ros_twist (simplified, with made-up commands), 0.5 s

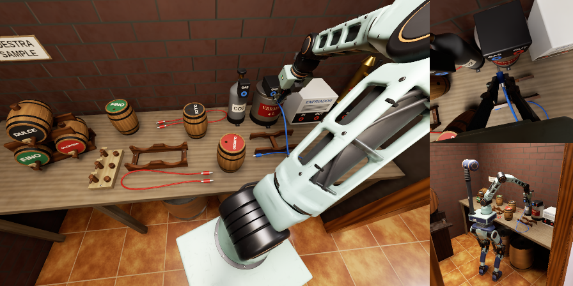R 420 -424 239, 35 -12 -93, -35 -94 0, 16. Base. Head -26 52. Camera -12 102 700, 56 -27 -78, -44 -90 0

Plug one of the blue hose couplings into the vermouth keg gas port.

twist: {linear: {x: 0.033, y: -0.015, z: 0.001}, angular: {x: 0.00, y: 0.00, z: 0.00}}
gripper: {position: 0.000}
cmd_vel: {linear: {x: 0.000, y: 0.000}, angular: {z: 0.000}}
head: {pan: 0.00, tilt: 0.00}
